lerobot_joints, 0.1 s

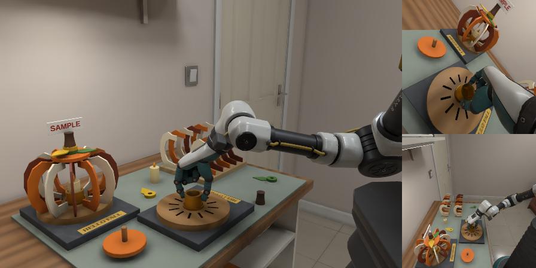R joints -7 42 116 27 -69 26, 422 -393 77, 0 -1 -100, 99 -13 0, 24, tips 15 20 124, 15 73 125, 6 45 63, -10 42 56, -22 42 51. Torso joints 449. Base. Camera 279 320 422, 17 -95 -25, -98 -17 1
{"j1.pos": -7.0, "j2.pos": 41.9, "j3.pos": 115.9, "j4.pos": 26.7, "j5.pos": -68.9, "j6.pos": 25.9, "grip.pos": 25, "thumb_x.pos": 14.7, "thumb_y.pos": 19.7, "thumb_z.pos": 124.3, "index_x.pos": 15.3, "index_y.pos": 73.3, "index_z.pos": 125.2, "middle_x.pos": 6.2, "middle_y.pos": 44.7, "middle_z.pos": 62.7, "ring_x.pos": -9.8, "ring_y.pos": 42.2, "ring_z.pos": 56.1, "little_x.pos": -21.9, "little_y.pos": 42.0, "little_z.pos": 50.8, "t1.pos": 449.5, "forward.pos": 0.0, "left.pos": 0.0, "turn_left.pos": 0.0}

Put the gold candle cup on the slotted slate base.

{"j1.pos": -7.2, "j2.pos": 41.5, "j3.pos": 115.5, "j4.pos": 26.3, "j5.pos": -68.4, "j6.pos": 25.6, "grip.pos": 9, "thumb_x.pos": 15.7, "thumb_y.pos": 31.5, "thumb_z.pos": 122.4, "index_x.pos": 16.5, "index_y.pos": 61.8, "index_z.pos": 123.2, "middle_x.pos": 6.2, "middle_y.pos": 44.7, "middle_z.pos": 62.7, "ring_x.pos": -9.9, "ring_y.pos": 42.4, "ring_z.pos": 56.1, "little_x.pos": -21.6, "little_y.pos": 42.0, "little_z.pos": 50.7, "t1.pos": 449.5, "forward.pos": 0.1, "left.pos": 0.1, "turn_left.pos": 0.0}
